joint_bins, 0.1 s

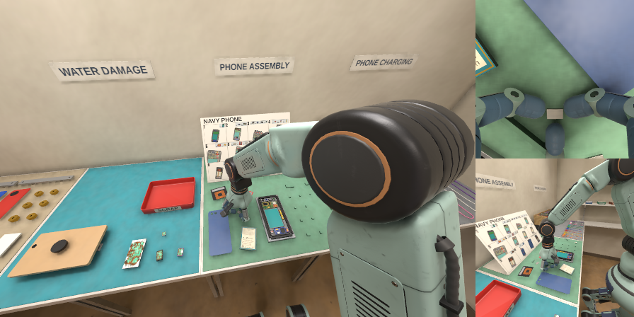R joints -17 17 110 -4 43 2, 411 134 -1, 0 1 -100, 95 30 0, 20, tips 0 -18 133, 16 9 133, -16 9 132. Torso joints 169. Base. Camera 63 196 577, 76 -12 -64, -16 -99 0

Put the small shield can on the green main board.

128 128 128 128 128 128 19 128 128 128 128 128 128 128 128 128 128 128 128 128
